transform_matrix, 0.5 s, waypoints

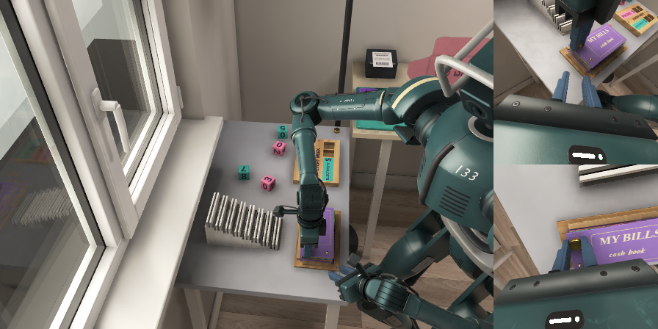R 378 -142 41, 1 0 -100, -35 -94 0, 20. L 341 -23 70, 21 -80 -57, -97 -26 0, 25. Base. Camera 730 650 1161, -17 -72 -68, -96 28 -5
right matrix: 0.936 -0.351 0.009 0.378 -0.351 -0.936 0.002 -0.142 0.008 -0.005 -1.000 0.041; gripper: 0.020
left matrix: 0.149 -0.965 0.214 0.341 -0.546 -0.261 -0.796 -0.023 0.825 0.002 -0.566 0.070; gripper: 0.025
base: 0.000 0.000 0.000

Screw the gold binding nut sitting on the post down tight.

right matrix: 0.316 -0.949 0.010 0.379 -0.949 -0.316 -0.004 -0.142 0.007 -0.008 -1.000 0.041; gripper: 0.011
left matrix: 0.150 -0.965 0.214 0.341 -0.546 -0.261 -0.796 -0.022 0.824 0.002 -0.566 0.071
